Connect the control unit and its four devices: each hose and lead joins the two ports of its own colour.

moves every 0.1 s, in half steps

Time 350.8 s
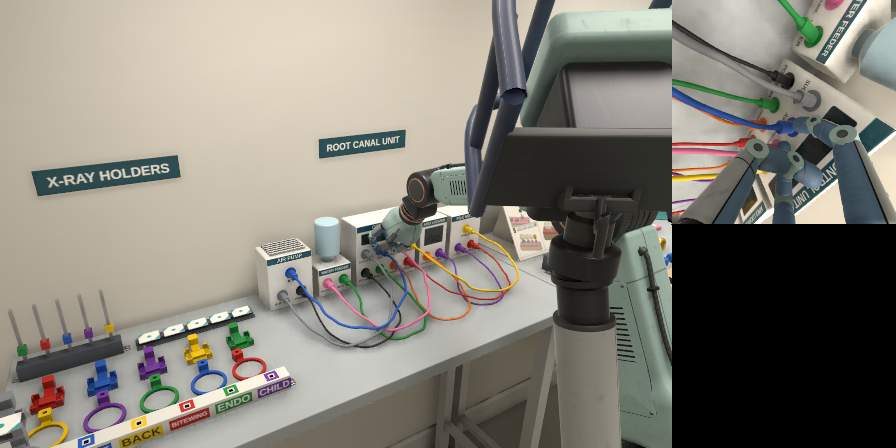C522 R530617498471578555463438569031t500529602i518510647m482510647e590553389

R523452466
R534446451502500502500
R547442436505500503500
R555444426507500503500
R558448421505500503500
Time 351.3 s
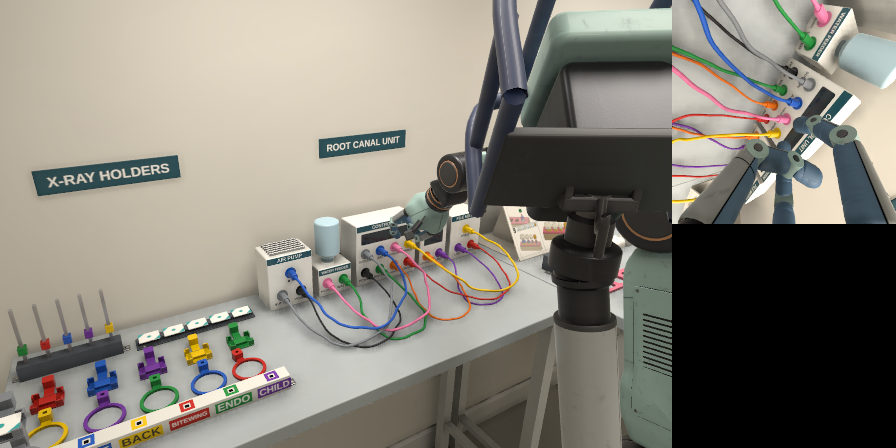C522 R540603485469575558465434566031t500529602i518510647m482510647e600547371

R560454419505500503500
R557466424505500503500
R552474431505500503500
R539482444502500502500
R528490459502500500500
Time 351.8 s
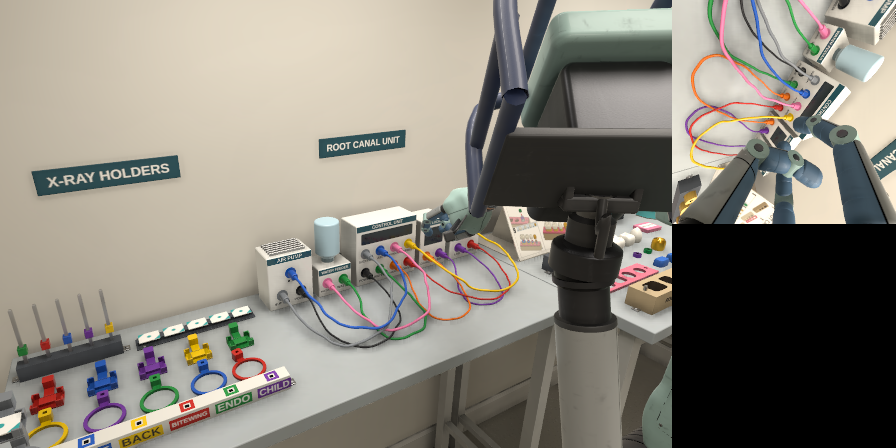C522 R555594464467571562467429563031t500529602i518510647m482510647e611546347

R517496474
R509498486500500500500
hold
hold
hold
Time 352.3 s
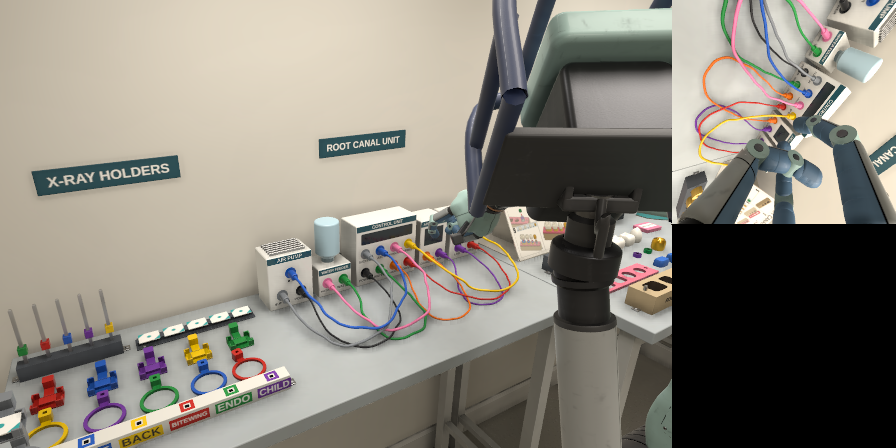C522 R556593461467571563467429562031t500528602i518510647m482510647e613547342

hold
hold
hold
hold
hold
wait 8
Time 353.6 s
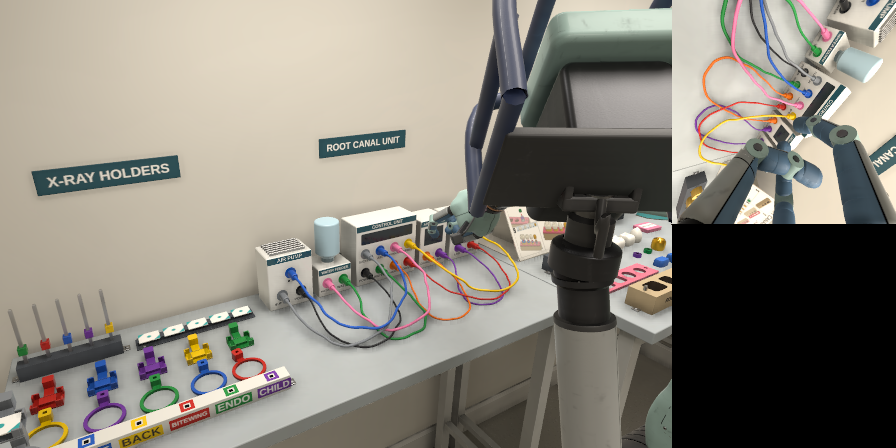C522 R556593461467571563467429562031t500529602i518510647m482510647e613547342

done
